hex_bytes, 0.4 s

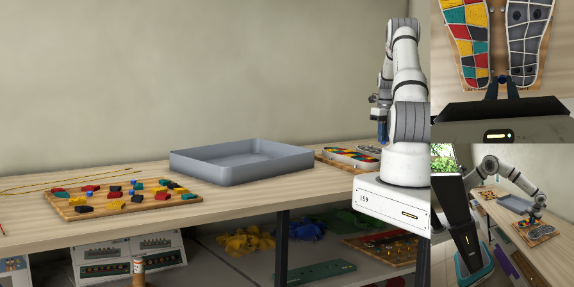R 654 373 2080, -1 100 0, 90 1 44, 18. Base. Camera 492, 0 19 98, 100 -1 0

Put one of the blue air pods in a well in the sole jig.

7B39ED9AA800800800E05800800800
